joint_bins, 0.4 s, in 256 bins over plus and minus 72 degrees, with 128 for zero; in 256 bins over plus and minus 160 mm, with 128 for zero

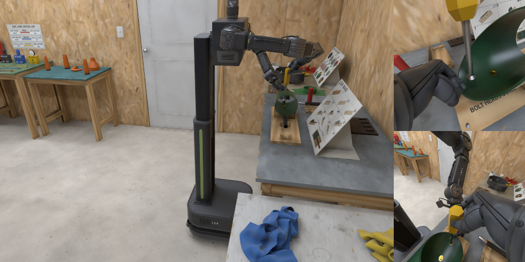R joints 84 2 -99 70 -44 69 140, 384 132 1146, -52 -13 -84, -25 97 1, 12, tips 13 24 104, 13 59 104, 5 38 52, -9 36 47, -19 36 42. L joints 35 64 -90 117 -13 -29 116, 378 158 945, 1 -50 -87, -100 3 -3, 0, tips 17 -37 68, 15 -35 102, 5 -36 63, -9 -34 55, -19 -32 50. Torso joints 924. Base. Camera 270 -1672 1595, -23 87 -43, 97 24 -3

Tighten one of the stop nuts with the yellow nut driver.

130 136 126 141 126 112 141 0 128 128 128 128 128 128 128 128 128 128 128 128 128 128 128 128 128 128 127 128 128 128 0 128 128 128 128 130 127 128 128 128 128 128 128 128 128 128 128 128 128 128
